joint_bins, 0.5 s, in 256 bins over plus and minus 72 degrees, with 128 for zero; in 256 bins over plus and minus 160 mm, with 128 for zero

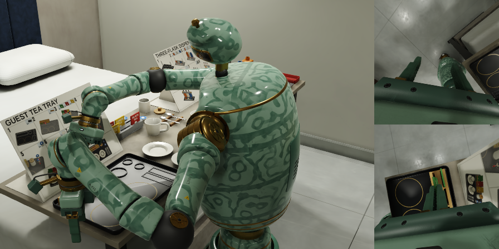R joints 96 0 -85 75 -118 76 -23, 534 155 145, 12 47 -88, 97 -24 0, 4. L joints -27 74 62 120 154 -153 104, 324 499 196, 0 0 -100, 38 -93 0, 70. Torso joints 243. Base. Camera -199 1261 903, 28 -85 -44, -95 -31 0

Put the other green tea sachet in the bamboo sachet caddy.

123 120 126 118 126 122 129 0 128 128 128 128 128 128 128 162 128 128 128 128
